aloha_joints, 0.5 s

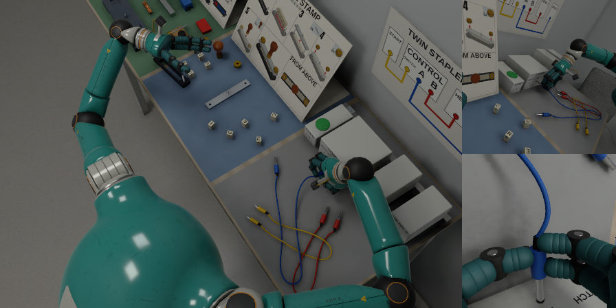R joints 106 62 -68 100 -77 63 156, 543 -49 35, 4 50 -87, 13 86 50, 5, tips 0 -13 129, 12 7 130, -12 11 130. L joints 29 62 46 100 -48 79 -113, 463 375 252, 45 -89 -7, -81 -44 39, 126, tips 0 75 145, 12 -74 147, -12 -74 147. Torso joints 341. Base. Camera 16 -400 1310, 26 40 -88, 76 -65 -7
[0.506, 1.089, 0.802, 1.742, -0.832, 1.377, -1.965, 1.00, 0.000, 0.075, 0.145, 0.012, -0.074, 0.147, -0.012, -0.074, 0.147, 1.842, 1.089, -1.190, 1.748, -1.347, 1.105, 2.730, 0.04, 0.000, -0.013, 0.129, 0.012, 0.007, 0.130, -0.012, 0.011, 0.130, 0.341, 0.000, 0.000, 0.000]

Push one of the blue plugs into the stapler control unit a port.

[0.507, 1.089, 0.801, 1.741, -0.832, 1.377, -1.966, 1.00, 0.000, 0.075, 0.145, 0.012, -0.074, 0.147, -0.012, -0.074, 0.147, 1.842, 1.056, -1.188, 1.661, -1.333, 1.121, 2.671, 0.00, 0.000, 0.005, 0.117, 0.012, -0.008, 0.121, -0.012, -0.005, 0.121, 0.341, 0.000, 0.000, 0.000]
